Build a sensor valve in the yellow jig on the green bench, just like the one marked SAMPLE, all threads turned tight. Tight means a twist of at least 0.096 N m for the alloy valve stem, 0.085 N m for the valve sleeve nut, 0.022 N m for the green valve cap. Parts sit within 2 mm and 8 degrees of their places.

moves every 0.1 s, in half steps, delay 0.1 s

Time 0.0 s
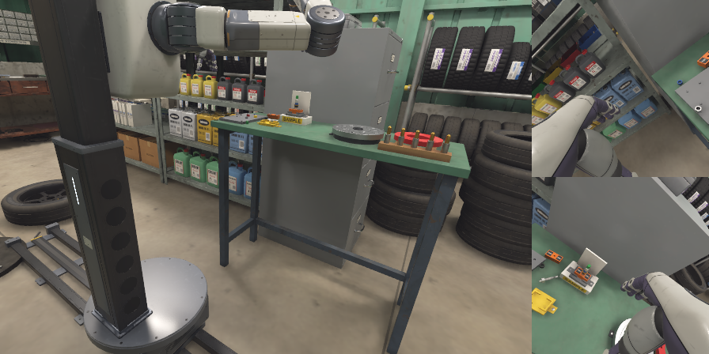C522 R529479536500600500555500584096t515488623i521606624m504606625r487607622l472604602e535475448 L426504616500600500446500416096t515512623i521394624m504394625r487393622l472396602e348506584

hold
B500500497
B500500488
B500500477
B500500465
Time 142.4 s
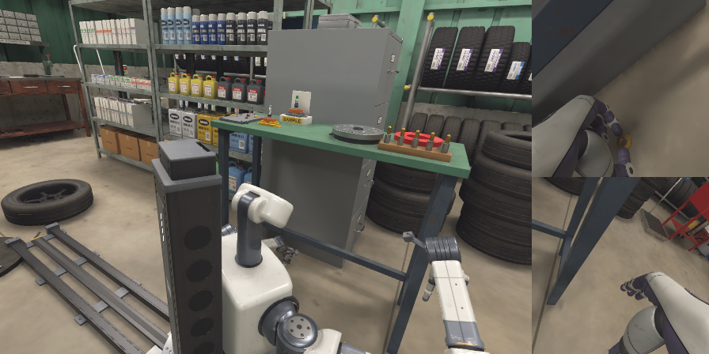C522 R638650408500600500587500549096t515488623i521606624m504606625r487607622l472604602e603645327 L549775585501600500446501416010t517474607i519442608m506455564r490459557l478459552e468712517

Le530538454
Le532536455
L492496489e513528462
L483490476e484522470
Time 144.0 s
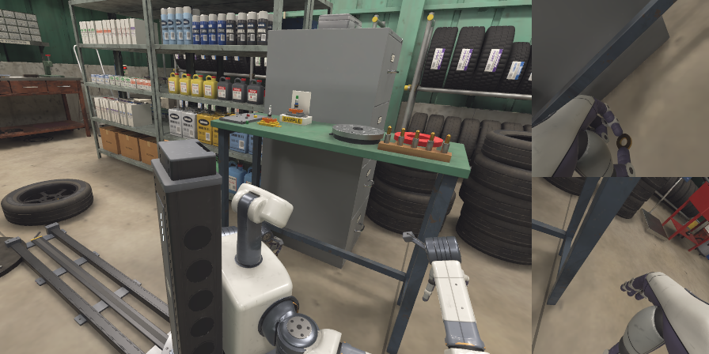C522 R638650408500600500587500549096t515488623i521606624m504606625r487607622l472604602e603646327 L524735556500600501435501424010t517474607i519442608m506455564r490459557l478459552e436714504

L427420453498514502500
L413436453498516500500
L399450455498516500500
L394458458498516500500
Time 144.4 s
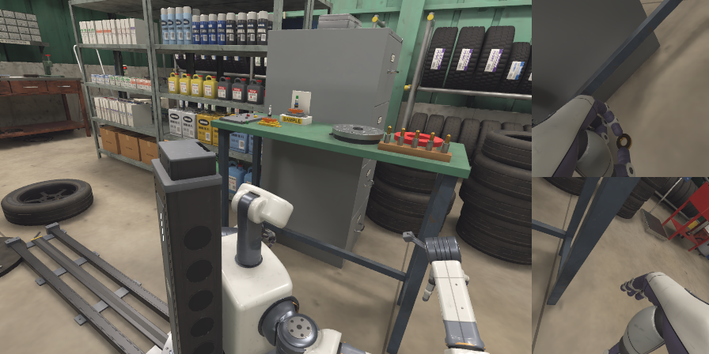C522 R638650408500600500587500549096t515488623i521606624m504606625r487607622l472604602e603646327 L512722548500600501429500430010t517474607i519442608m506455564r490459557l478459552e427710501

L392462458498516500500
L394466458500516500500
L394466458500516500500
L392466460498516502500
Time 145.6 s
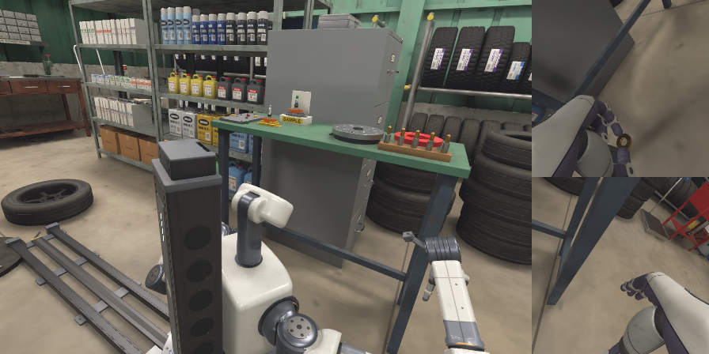C522 R638650408500600500587500549096t515488623i521606624m504606625r487607622l472604602e603646327 L446706538500600500412500452010t517474607i519442608m506455564r490459557l478459552e403702464

L415498527500506500500
L434498521i501505497r499499500
L461500513500502502500
hold
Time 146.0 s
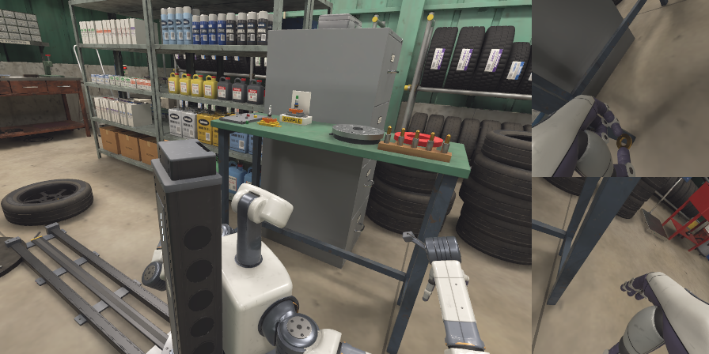C522 R638650408500600500587500549096t515488623i521606624m504606625r487607622l472604602e603646327 L432706542500600500411501455010t517474607i519442608m506455564r490458557l478459552e401699465

hold
hold
B499502500
B495508500
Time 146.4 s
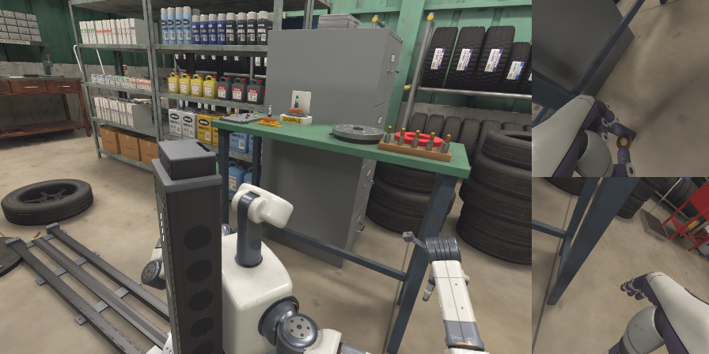C522 R638650408500600500587500549096t515488623i521606624m504606625r487607622l472604602e603646327 L430706543500600500411500455010t517474607i519442608m506455564r490458557l478459552e401698466

L500500500 B489519500
B483532500
B478543500
B474551500
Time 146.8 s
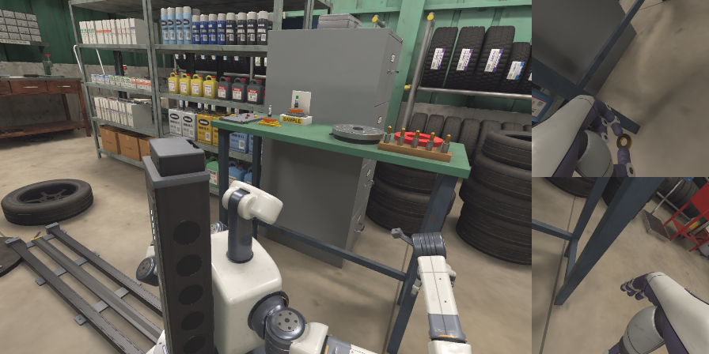C522 R627650415500600500587500549096t515488623i521606624m504606625r487607622l472604602e592646334 L419706550499600500411500455010t517474607i519442608m506455564r490458557l478459552e389698473

B470556500
B469557500
B469558500
B471555500
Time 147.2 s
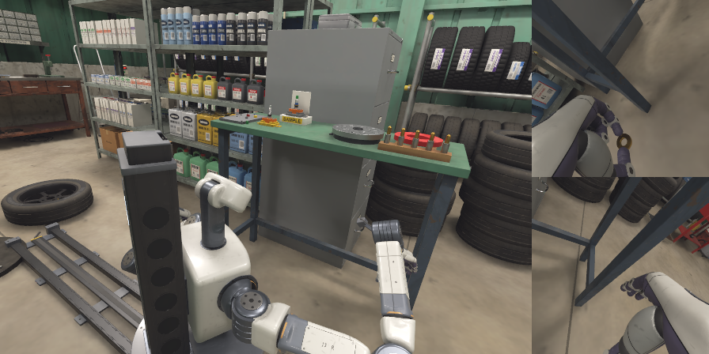C522 R607650428500600500587500549096t515488623i521606624m504606625r487607622l472604602e575646345 L399706563500600500411500455010t517474607i519442608m506455564r490458557l478459552e372698483

B474551500
B478543500
B482532500
B488521500
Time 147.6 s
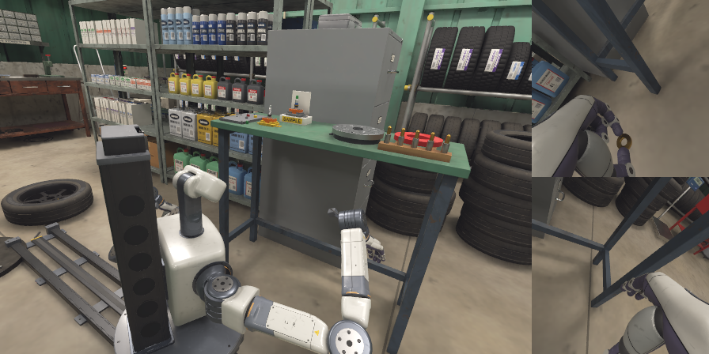C522 R588650440500600500587500549096t515488623i521606624m504606625r487607622l472604602e555646358 L380706575500600500411500455010t517474607i519442608m506455564r490458557l478459552e352698497

B495510499
B496508493
B492516480
B484531464
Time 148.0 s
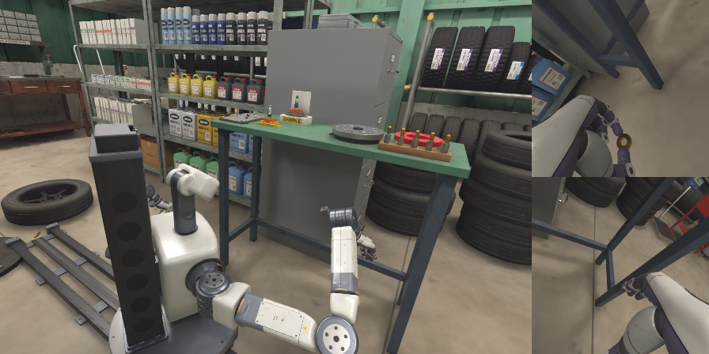C522 R583650441500600500588500548096t515488623i521606624m504606625r487607622l472604602e548646361 L377706579500600500410500456010t517474607i519442608m506455564r490458557l478459552e347698501

B476543451
B470550442
B466551440
B466547443
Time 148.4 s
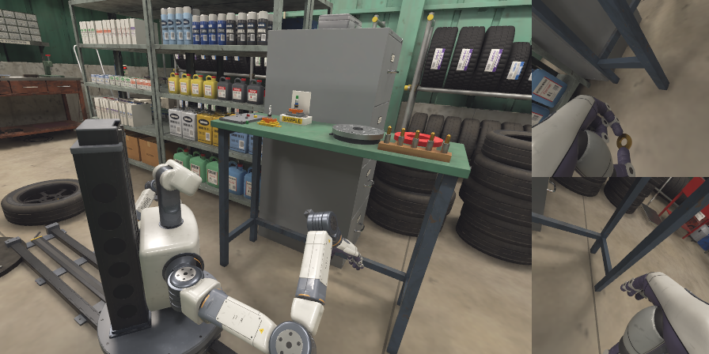C522 R562650428500600500594500533096t515488623i521606624m504606625r487607622l472604602e513646354 L381706598500600500404500471010t517474607i519442608m506455564r490458557l478459552e338698527

B469540450
B476529461
B485516476
hold
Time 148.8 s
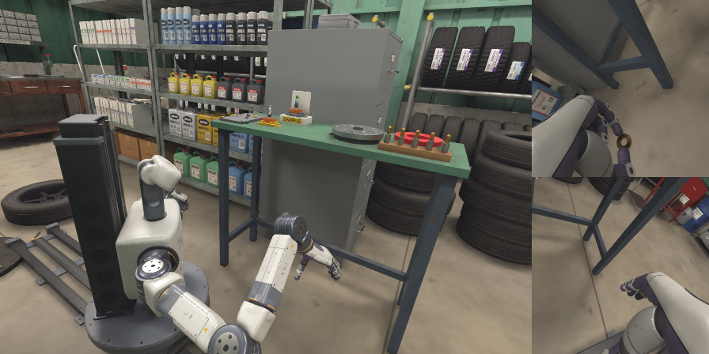C522 R545650420500600500598500522096t515488623i521606624m504606625r487607622l472604602e490646352 L384706609500600500402500482010t517474607i519442608m506455564r490458557l478459552e334698542

hold
hold
hold
hold
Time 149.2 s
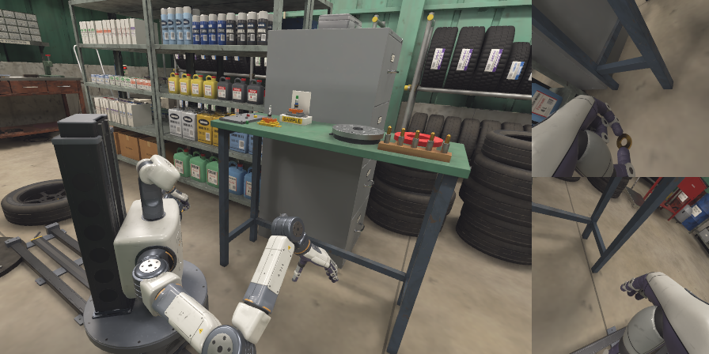C522 R544650419500600500598500521096t515488623i521606624m504606625r487607622l472604602e486646352 L385706609500600500401500483010t517474607i519442608m506455564r490458557l478459552e334698544

hold
R500498500 L500498500
R500492500e500492500 L500492500e500492500
R500484500e500484500 L500484500e500484500
R500476500e500476500 L500476500e500476500
R500470500e500470500 L500470500e500470500
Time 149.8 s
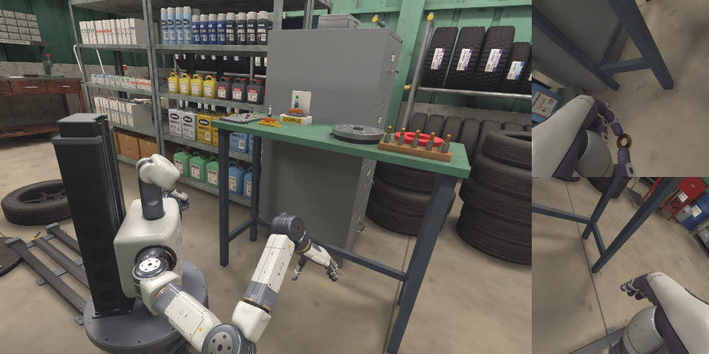C522 R544649419500600500598500521096t515488623i521606624m504606625r487607622l472604602e486644352 L385704609500600500401500483010t517474607i519442608m506455564r490458557l478459552e334697544

R500464500e500462500 L500464500e500462500
R500456500e500456500 L500456500e500456500
R500450500e500452500 L500450500e500452502
R500442500e502448502 L500442500e499448504
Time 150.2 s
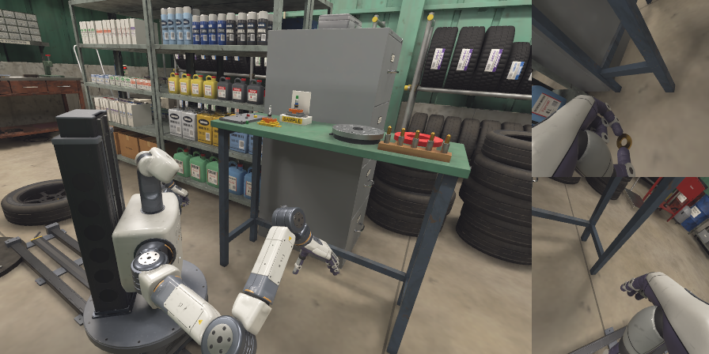C522 R544641419500600500598500521096t515488623i521606624m504606625r487607622l472604602e486635352 L385696609500600500401500483010t517474607i519442608m506455564r490458557l478459552e334688544

R500442500e503448504 L500444500e499448504
R500450500e502452502 L500450500e500452502
R500454500e500454500 L500452500e500452500
R500454500e500452500 L500452500e500452500
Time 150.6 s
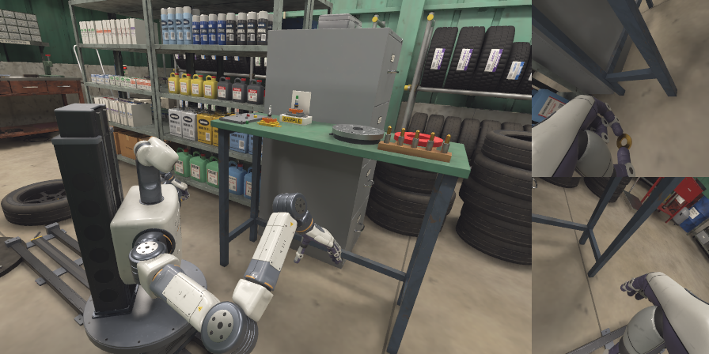C522 R544631419500600500598500521096t515488623i521606624m504606625r487607622l472604602e487628352 L385687609500600500401500483010t517474607i519442608m506455564r490458557l478459552e334681545

R500452500e500452500 L500452500e500452500
R500452500e500452500 L500454500e500452500
R500452500e500452500 L500452500e500452500
R500454500e500452500 L500454500e500452500
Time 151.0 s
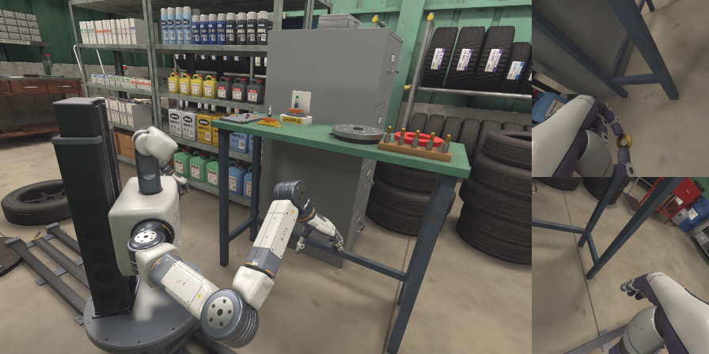C522 R544621419500600500598500521096t515488623i521606624m504606625r487607622l472604602e487616352 L385677609500600500401500483010t517474607i519442608m506455564r490458557l478459552e334669545

R500456500e500454500 L500454500e500454500
R500458500e500456500 L500456500e500456500
R500456500e500456500 L500456500e500456500
R500456500e500456500 L500456500e500456500
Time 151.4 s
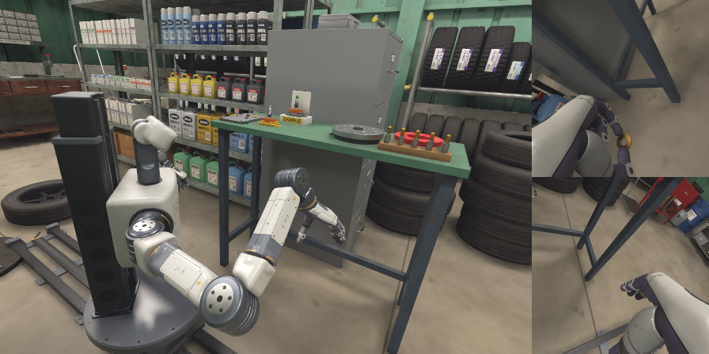C522 R544613419500600500598500521096t515488623i521606624m504606625r487607622l472604602e487608352 L385668609500600500401500483010t517474607i519442608m506455564r490458557l478459552e334661545

R500454500e500456500 L500456500e500454500
R500454500e500454500 L500454500e500454500
R500454500e500454500 L500454500e500454500
R500456500e500454500 L500456500e500454500
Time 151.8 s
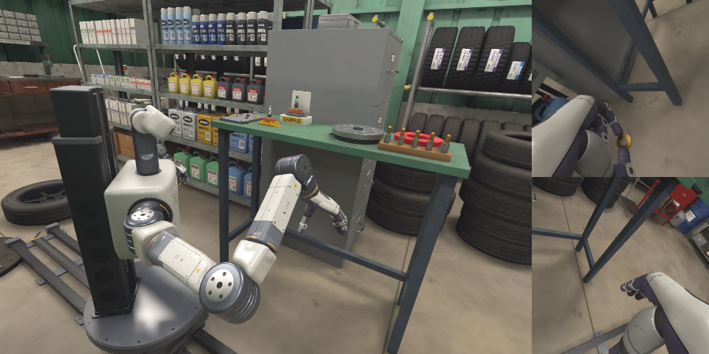C522 R544604419500600500598500521096t515488623i521606624m504606625r487607622l472604602e487599352 L385660609500600500401500483010t517474607i519442608m506455564r490458557l478459552e333652545

R500456500e500454500 L500456500e500454500
R500454500e500454500 L500454500e500454500
R500454500e500454500 L500454500e500454500
R500454500e500454500 L500454500e502454500
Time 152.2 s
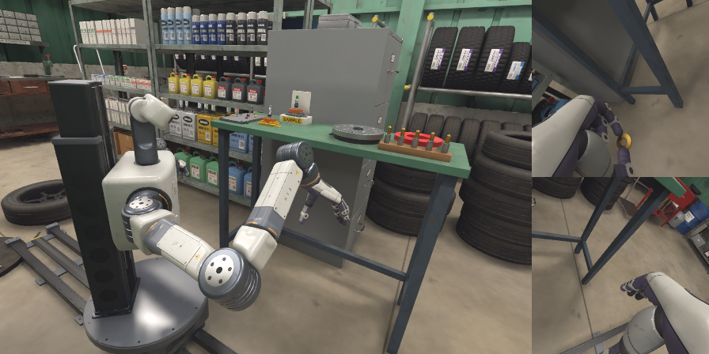C522 R544597419500600500598500521096t515488623i521606624m504606625r487607622l472604602e487593352 L385652609500600500401500483010t517474607i519442608m506455564r490458557l478459552e333646544

R500452500e500452500 L500452500t501499499i500505497e500452500
R500454500e500452500 L500452500e500452500
R500452500e500452500 L500452500e500452500
R500450500e500452500 L500450500e500452500
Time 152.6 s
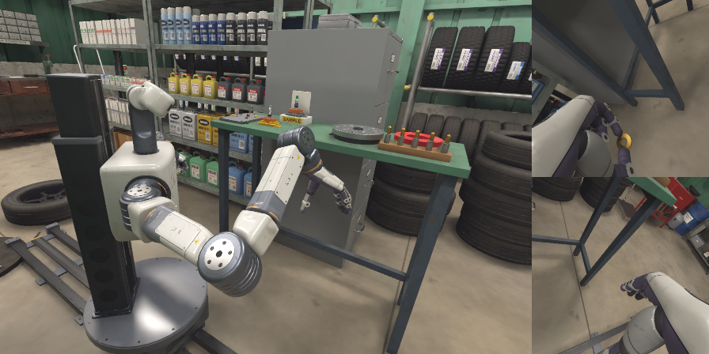C522 R544586419500600500598500521096t515488623i521606624m504606625r487607622l472604602e487582352 L385642609500600500401500483010t518474607i518442608m506455564r490458557l478459552e333634545

R500452500e500452500 L500452500e500452500
R500452500e500452500 L500452500e500452500
R500454500e500452500 L500454500e500454500
R500452500e500454500 L500454500e500454500
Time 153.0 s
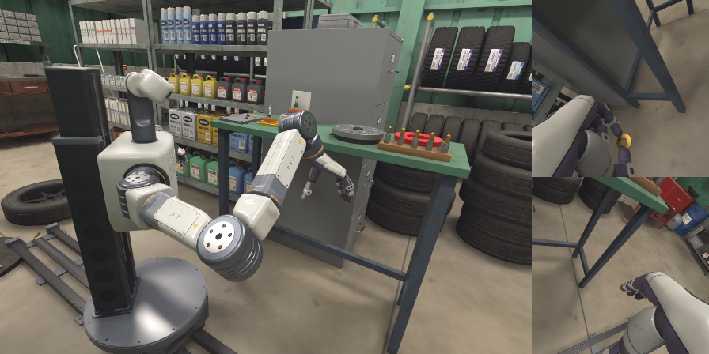C522 R544578419500600500598500521096t515488623i521606624m504606625r487607622l472604602e487575352 L385634609500600500401500483010t518474607i518442608m506455564r490458557l478459552e334628545

R500454500e500454500 L500454500e500454500
R500456500e500454500 L500454500e500454500
R500456500e500454500 L500454500e500454500
R500454500e500454500 L500454500e500454500
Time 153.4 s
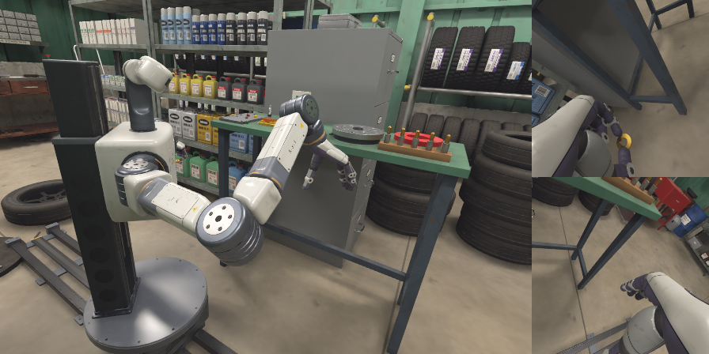C522 R544569419500600500598500521096t515488623i521606624m504606625r487607622l472604602e487564352 L385624609500600500401500483010t518474607i518442608m506455564r490458557l478459552e334617545

R500452500e500454500 L500454500e500454500
R500454500e500454500 L500454500e500454500
R500454500e500454500 L500454500e500454500
R500456500e500454500 L500456500e500454500
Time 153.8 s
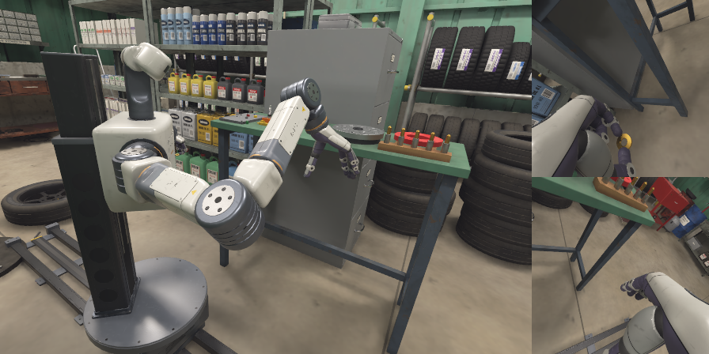C522 R544561419500600500598500521096t515488623i521606624m504606625r487607622l472604602e487557352 L385617609500600500401500483010t518474607i518442608m506455564r490458557l478459552e334610545

R500458500e500456498 L500460500e502456498
R500464500e497458496 L500464500t499498498i501504498e501458494
R500472500e497464496 L500470500e501464496
R500480500e498476498 L500478500e502476498
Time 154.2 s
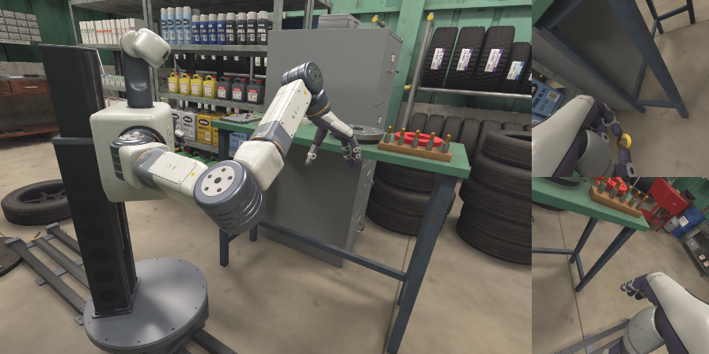C522 R544553419500600500598500521096t515488623i521606624m504606625r487607622l472604602e487549352 L385609609500600500401500483010t518474607i518442608m506455564r490458557l478459552e334602544

R500488500e500486500 L500488500e500488500
hold
hold
hold
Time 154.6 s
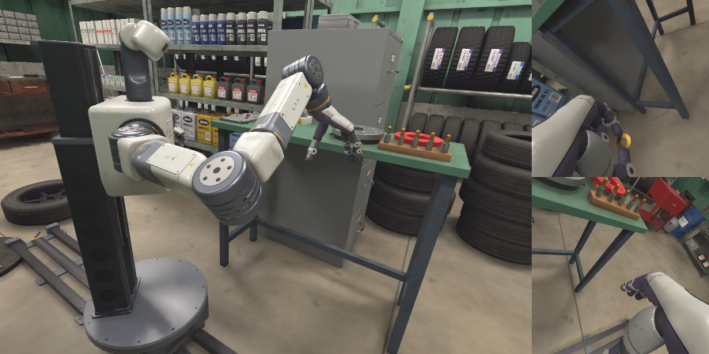C522 R544550419500600500598500521096t515488623i521606624m504606625r487607622l472604602e486546352 L385606609500600500401500483010t518474606i519442608m506455564r490458557l478459552e334599544

hold
R500494500 L500496500
R500488500e500490500 L500490500e500490500
R500480500e500480500 L500480500e500480500
R500472500e500470500 L500470500e500468500
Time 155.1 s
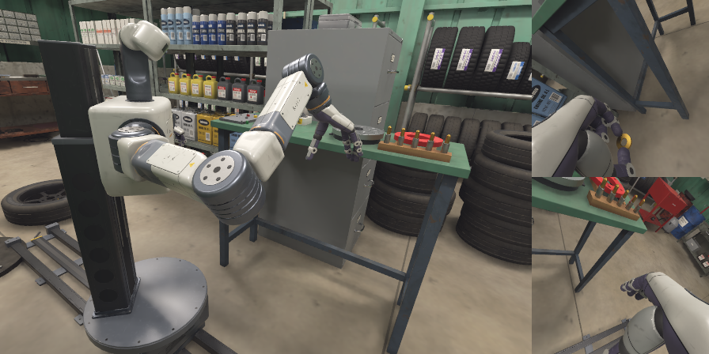C522 R544550419500600500598500521096t515488623i521606624m504606625r487607622l472604602e486545352 L385605609500600500401500483010t518474606i519442608m506455564r490458557l478459552e334598544

R500464500e500462500 L500462500e500462500
R500454500e500456502 L500454500e500456502
R500444500e503450504 L500446500e501452504
R500442500e503450504 L500442500e499448504
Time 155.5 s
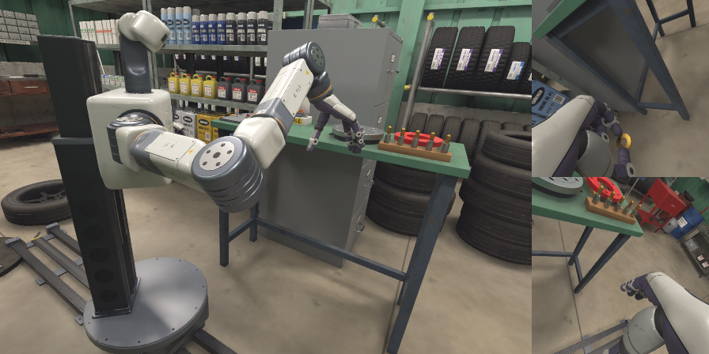C522 R544542419500600500598500521096t515488623i521606624m504606625r487607622l472604602e487536352 L385597609500600500401500483010t518474606i519442608m506455564r490458557l478459552e334589544

R500448500e502452502 L500448500e500450502
R500452500e500452500 L500450500e500450500
R500450500e500450500 L500450500e500450500
R500448500e500448500 L500448500e500450502
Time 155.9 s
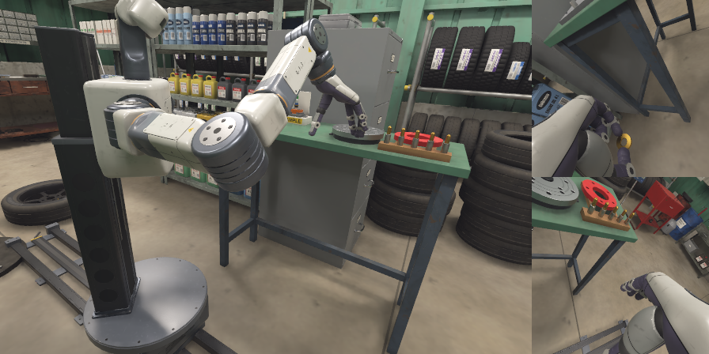C522 R544532419500600500598500521096t515488623i521606624m504606625r487607622l472604602e487527352 L385587609500600500401500483010t518474606i519442608m506455564r490458557l478459552e334579545

R500452500e500452500 L500452500e500452500
R500454500e500452500 L500454500e500452500
R500456500e500454500 L500456500e500452498
R500452500e500452500 L500452500e500452500
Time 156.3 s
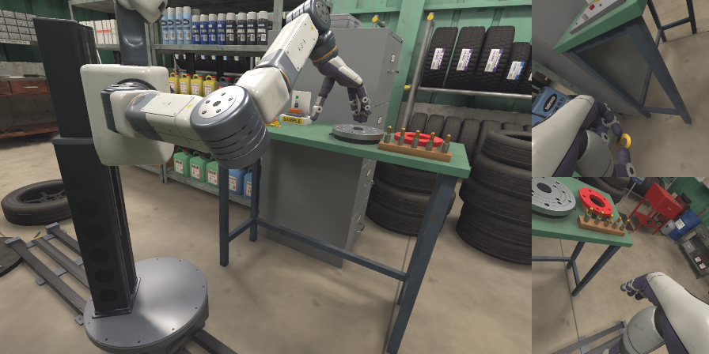C522 R544522419500600500598500521096t515488623i521606624m504606625r487607622l472604602e487517352 L385578609500600500401500483010t518474606i519442608m506455564r490458557l478459552e334570544

R500452500e500452500 L500452500e500452500
R500450500e500452500 L500450500e500452502
R500452500e500452500 L500452500e500452500
R500452500e500452500 L500452500e500452500
